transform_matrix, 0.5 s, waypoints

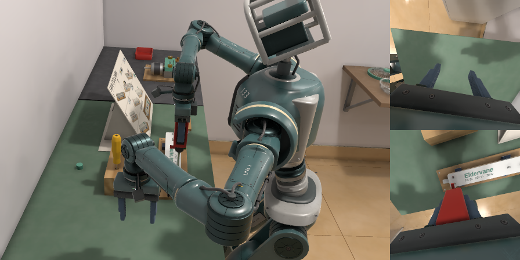R 306 36 209, -1 0 -100, 28 -96 0, 42. L 319 370 140, -1 0 -100, 98 17 -1, 66. Base. Camera 23 1139 862, 19 -85 -49, -96 -25 8
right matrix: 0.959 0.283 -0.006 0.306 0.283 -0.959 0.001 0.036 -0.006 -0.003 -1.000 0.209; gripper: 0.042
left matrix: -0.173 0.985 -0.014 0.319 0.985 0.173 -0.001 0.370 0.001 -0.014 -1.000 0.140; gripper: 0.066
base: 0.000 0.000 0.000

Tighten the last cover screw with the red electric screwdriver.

right matrix: 0.961 0.275 -0.003 0.338 0.275 -0.961 -0.002 -0.044 -0.003 0.001 -1.000 0.235; gripper: 0.032
left matrix: -0.173 0.985 -0.015 0.320 0.985 0.173 -0.001 0.370 0.002 -0.015 -1.000 0.139
